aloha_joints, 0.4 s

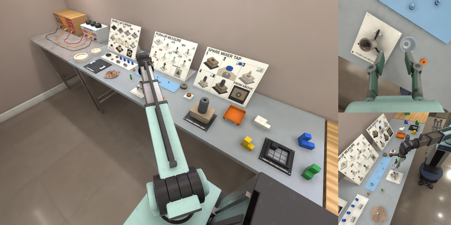R joints 38 97 119 102 -6 -79 -160, 621 -480 109, 18 -27 -95, -85 -53 -1, 45. Torso joints 575. Camera 2 108 742, 39 -53 -75, -80 -60 0
[0.668, 1.688, 0.119, 0.102, -0.104, -1.378, -2.797, 0.47, 0.575]

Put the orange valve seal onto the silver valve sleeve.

[0.771, 1.648, 0.094, 0.077, -0.099, -1.395, -2.762, 0.47, 0.575]
